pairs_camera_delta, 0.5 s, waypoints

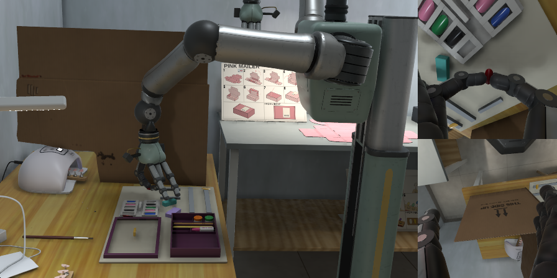R 139 -313 1650, -3 96 26, -2 26 -96, 126, tips 0 -75 145, 23 74 147, 0 74 147, -23 74 147. L -172 150 1428, 1 98 22, -72 -15 67, 3, tips 0 12 129, 23 -95 136, 0 -9 131, -23 -91 138. Base. Camera 565, 3 -96 -27

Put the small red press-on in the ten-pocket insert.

R: position x=+0 y=+0 z=+0 | L: position x=+5 y=+13 z=-34 rotation rx=-2.4 ry=+37.7 rz=+9.9 grip=-3 thumb thumb_x=+0 thumb_y=-2 thumb_z=-1 index index_x=+0 index_y=+0 index_z=+0 middle middle_x=+0 middle_y=+3 middle_z=-3 ring ring_x=+0 ring_y=+0 ring_z=+0 | base forward=+0 left=+0 turn_left=+0.0
